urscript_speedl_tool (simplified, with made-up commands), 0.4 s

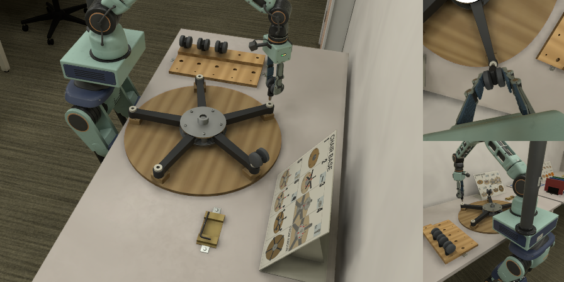R 235 966 1283, 4 100 1, -37 1 93, 47. Base. Camera 1116, 1 70 71, 100 -1 0

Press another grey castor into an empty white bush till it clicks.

speedl(in_tool([-0.001, 0.001, 0.026, 0.00, 0.00, 0.00]), a=5)
rq_move(200)
set_base([0.000, 0.000, 0.000])
